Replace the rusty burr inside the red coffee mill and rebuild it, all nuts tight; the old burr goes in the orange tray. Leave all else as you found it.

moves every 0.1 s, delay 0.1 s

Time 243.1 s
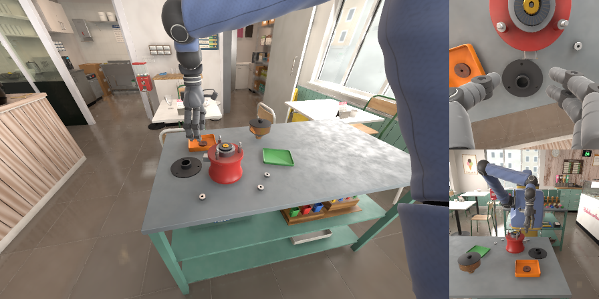C534 R469572385501600500482500402070t500453677i515546678m485546678e568466341

R469524505501512501500t500504500i500497500m500497500
R478533503500512500500t500498500i500499500m500499500
R486540502500511500500i500503500m500503500
R490544500501511501500i500502500m500502500e494529520
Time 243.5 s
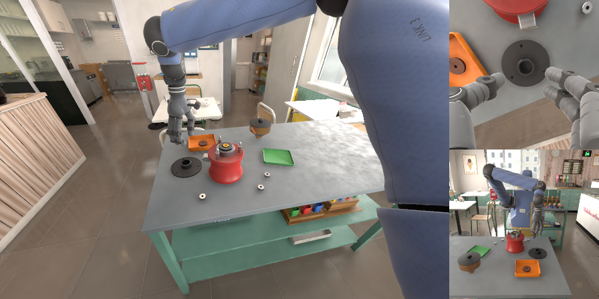C534 R455582388501600499464500407060t500459676i515541678m485541678e555474348

R494539499501511501500e497525517
R496531499501510501500
R497521499501508500500
R498513499500505500500
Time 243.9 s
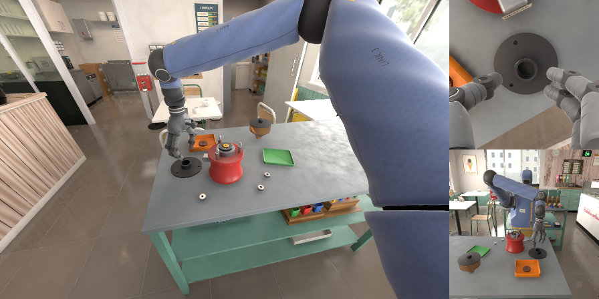C534 R452599389501600500451500413066t500455676i515543678m485543678e553485355

R499506499
hold
hold
hold
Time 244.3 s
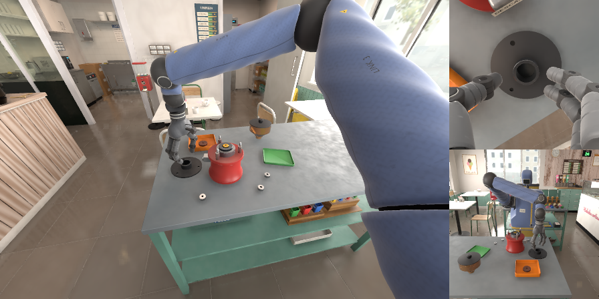C534 R452604389500600500445500416066t500455676i515543678m485543678e553488357

R498506498
R498514498500501500500
R498522499
R499524499
